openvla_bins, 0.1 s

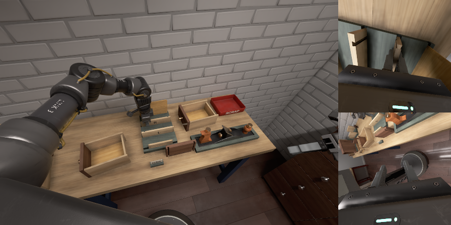R 419 127 451, -69 37 63, 72 25 65, 45. L -137 69 848, 0 67 74, -24 -72 65, 9. Base. Camera 1578, 0 -67 -74

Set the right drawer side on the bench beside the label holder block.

128 128 128 128 128 128 105 128 124 123 128 128 128 0 128 128 128
